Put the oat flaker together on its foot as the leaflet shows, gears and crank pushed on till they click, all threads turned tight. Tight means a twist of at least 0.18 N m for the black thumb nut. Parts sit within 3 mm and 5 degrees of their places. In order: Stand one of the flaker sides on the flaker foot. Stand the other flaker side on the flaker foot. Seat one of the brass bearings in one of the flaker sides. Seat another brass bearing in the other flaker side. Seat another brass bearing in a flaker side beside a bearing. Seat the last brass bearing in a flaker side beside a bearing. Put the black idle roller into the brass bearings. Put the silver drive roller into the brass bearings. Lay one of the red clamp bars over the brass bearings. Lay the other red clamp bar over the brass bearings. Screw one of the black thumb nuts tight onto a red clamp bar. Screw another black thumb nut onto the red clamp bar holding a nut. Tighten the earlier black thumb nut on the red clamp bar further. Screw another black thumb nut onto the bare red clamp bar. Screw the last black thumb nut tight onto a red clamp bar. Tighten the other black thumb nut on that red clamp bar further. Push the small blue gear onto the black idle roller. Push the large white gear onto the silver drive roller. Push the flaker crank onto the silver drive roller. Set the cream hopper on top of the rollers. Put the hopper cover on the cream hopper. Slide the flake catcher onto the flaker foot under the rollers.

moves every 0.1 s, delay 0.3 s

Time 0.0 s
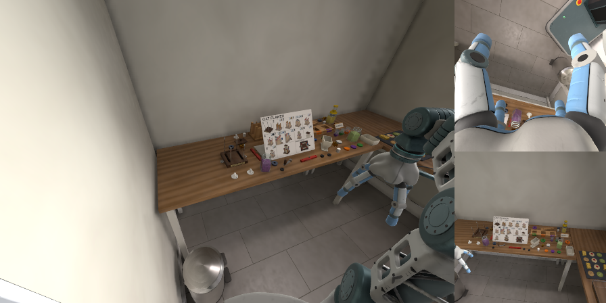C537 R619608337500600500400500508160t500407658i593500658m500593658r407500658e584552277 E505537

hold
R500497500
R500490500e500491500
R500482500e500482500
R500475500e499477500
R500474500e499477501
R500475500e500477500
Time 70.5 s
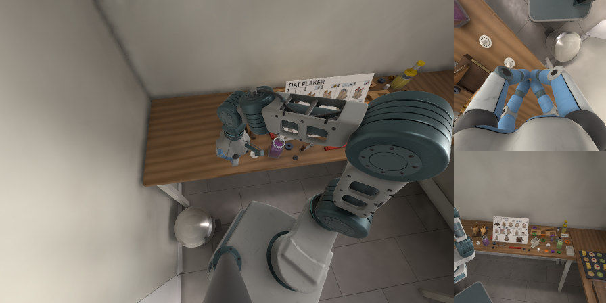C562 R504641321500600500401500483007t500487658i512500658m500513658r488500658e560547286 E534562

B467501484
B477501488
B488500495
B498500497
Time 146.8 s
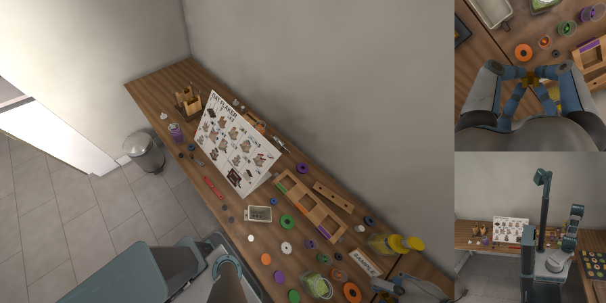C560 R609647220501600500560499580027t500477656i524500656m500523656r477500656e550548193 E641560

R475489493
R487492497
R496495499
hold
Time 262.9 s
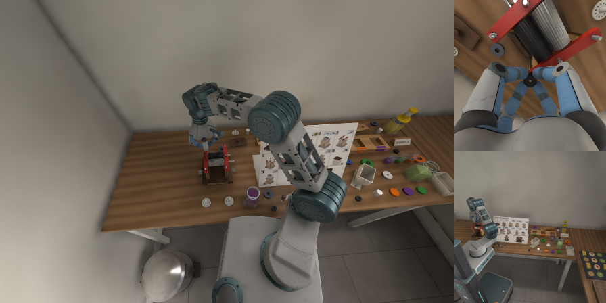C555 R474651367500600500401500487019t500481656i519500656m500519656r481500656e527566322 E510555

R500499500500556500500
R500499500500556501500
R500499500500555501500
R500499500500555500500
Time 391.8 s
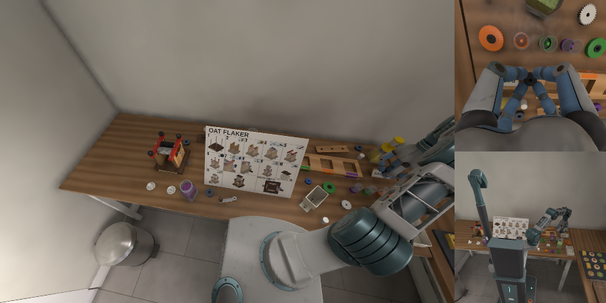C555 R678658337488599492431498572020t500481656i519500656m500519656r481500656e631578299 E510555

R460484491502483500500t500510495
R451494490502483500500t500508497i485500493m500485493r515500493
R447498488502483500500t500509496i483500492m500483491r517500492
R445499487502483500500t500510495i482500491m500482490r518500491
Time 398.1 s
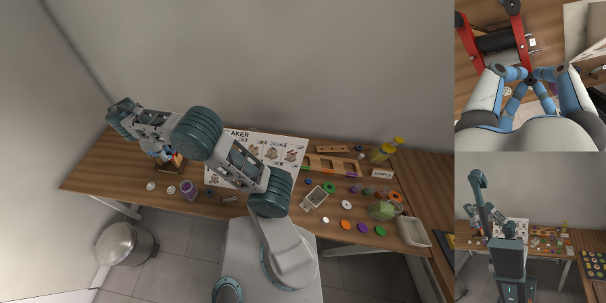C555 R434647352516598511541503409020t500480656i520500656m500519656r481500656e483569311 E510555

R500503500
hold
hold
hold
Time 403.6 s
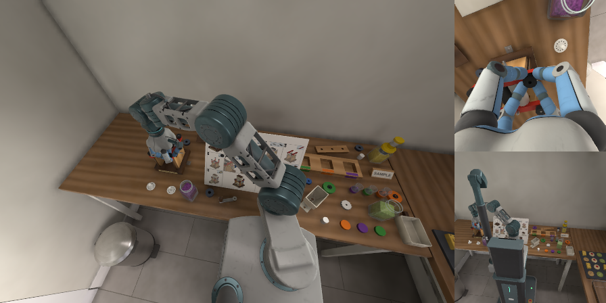C555 R435651352500600500403500477020t500480656i519500657m500519656r480500656e496567319 E510555

R501499499500553500500
R501499499500553500500
R500499499499553500500
R500499499499553500500e500500500
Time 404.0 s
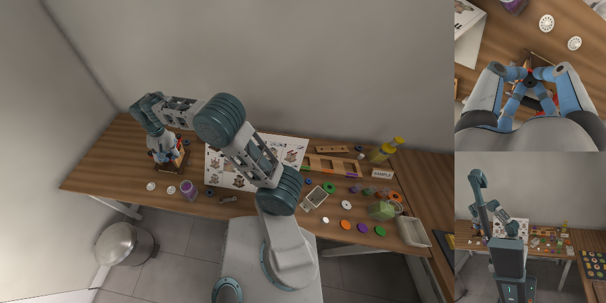C555 R435651352500600500415500552020t500480656i519500657m500519657r480500656e496565319 E510555

R501498499500552500500
R501498499500552500500
R500499499500553500500
R500499499500553500500
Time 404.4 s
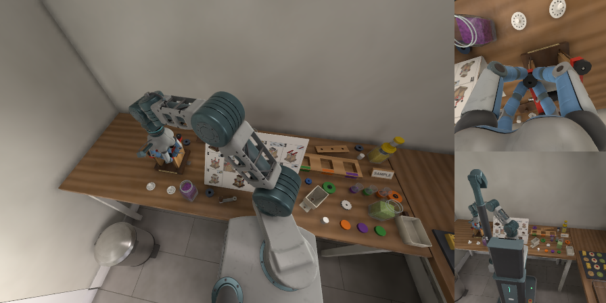C555 R435651352500600500476500597020t500480656i519500657m500519657r480500656e495564318 E510555

R500498499500553500500
R500498499500553500500
R500499499500553500500
R500498499500553500500
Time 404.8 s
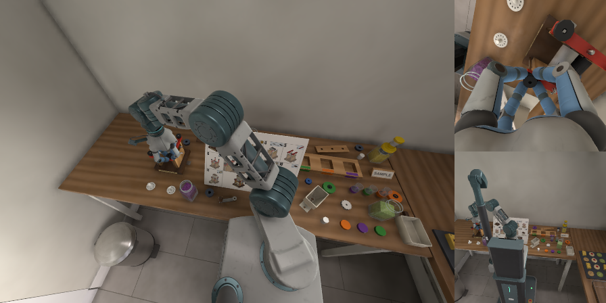C555 R435651352500600500551500586020t500480656i519500657m500519657r481500656e494563318 E510555

R500498499500552501500
R500499499500552501500e501498499
R500498499500549500500
R500498499500532500500
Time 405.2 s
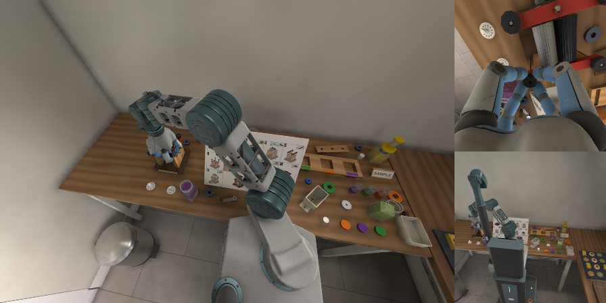C555 R435651352500600500597500525020t500480656i519500657m500519657r481500656e493562317 E510555

hold
hold
hold
R500498499500497500500t500504498i492499496m500492496r507499497
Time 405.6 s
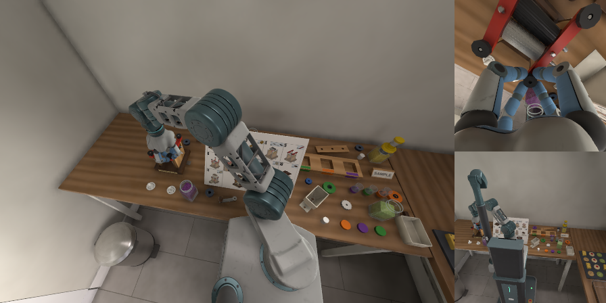C555 R435651352500600500595500469020t500480656i519500657m500519657r481500656e493561316 E510555

R500498499500490500500t500501500i499500500m500499500r501500500
R500498499500472500500t500498500i502500500m500502500r498500500
R500498500500454500500t500496500i503500500m500504500r496500500
R500499500500445500500i503500500
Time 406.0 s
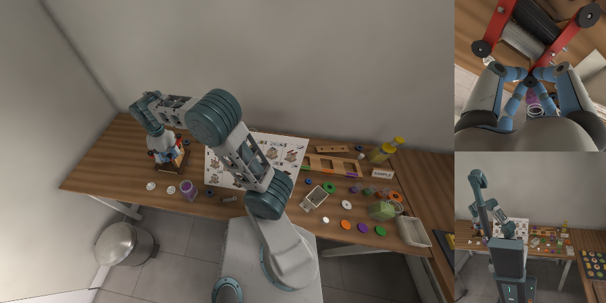C555 R435651352500600500596500472020t500480656i520500657m500519657r481500656e492561316 E510555

R500500500500443500500t500498500r497500500
R501500500500444500500i501500500
R501500500500444500500
R500500501500444500500t500499500i502500499m500502500r498500500
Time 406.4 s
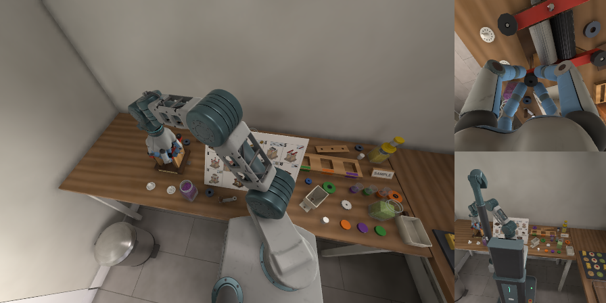C555 R435651352500600500593500537028t500476656i524500657m500523657r477500656e493562317 E510555

R500500500500443500500t500498501i502500500m500503501r498500501
R501500500500443500500i502500500r498500501
R500500500500444500500t500498501r498500501e504506503
R500500500500444500500
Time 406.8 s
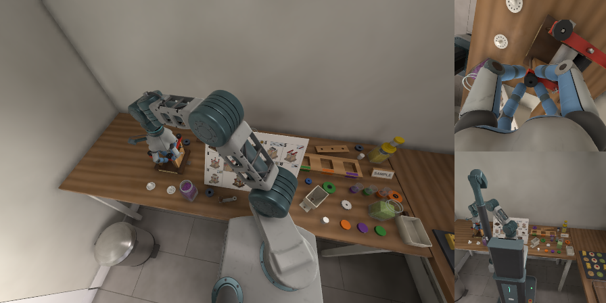C555 R435651352500600500535500594030t500476656i525500657m500524657r475500656e494563317 E510555

R500500500500444500500m500501500
R500499500500444500500i501500500
R500499500500444500500
R501500500500443500500
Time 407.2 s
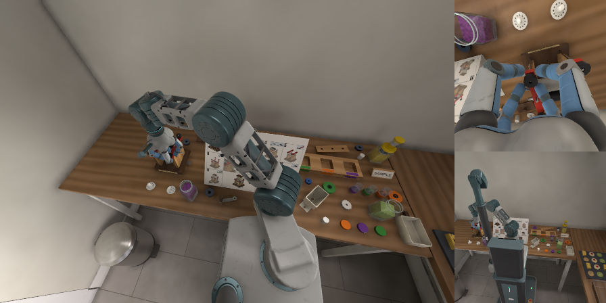C555 R435651352500600500455500589033t500474657i526500657m500526658r474500657e495564318 E510555

R500500500500443500500
R500500500500444500500
R500500500501444500500
R500500499501444500500
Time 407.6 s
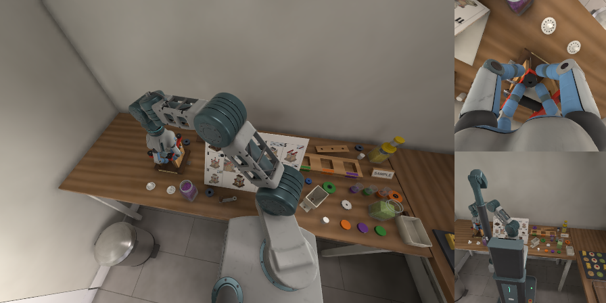C555 R435651352500600500403500526034t500473657i527500657m500527658r474500657e496565319 E510555

R500500500500444500500
R500500500500443500500
R500500500500443500500
R500499499501444500500
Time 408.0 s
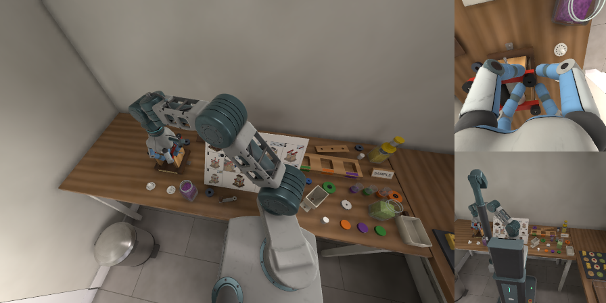C555 R435651352500600500415500447034t500473657i527500657m500527658r474500657e496566319 E510555

R500500500501444500500e502506501
R500500500500444500500
R501500501500444500500
R500500500500443500500
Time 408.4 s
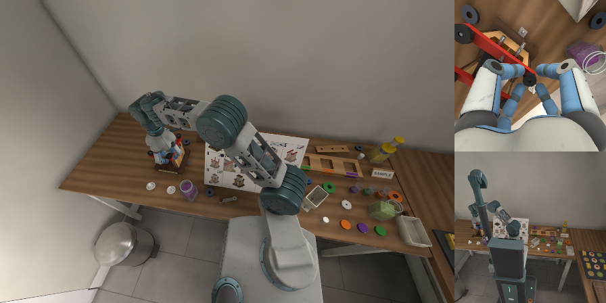C555 R435651352500600500483500402034t500473657i527500657m500527658r474500657e497567319 E510555

R500499500500447500500
R501499500500467500500
R501500500500488500500
hold
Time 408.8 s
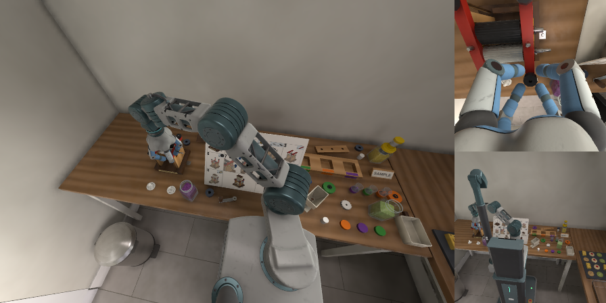C555 R435651352500600500561500421034t500473657i527500657m500527658r474500657e497570320 E510555

hold
Rt500505500i496500500m500494500r505500500
R500500500
Rt500505500i496500500r505500500
Rt500505500i496500500m500495500r505500500
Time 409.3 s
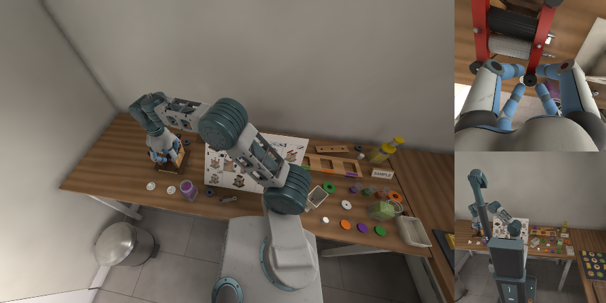C555 R435651352500600500575500434034t500474657i527500657m500527658r474500657e497570320 E510555

Ri496500500
Rt500501500i498500501m500499500r501500500
R500501499t500504498i496500498m500494497r505500497
Rt500508496i490500495m500488494r511500494
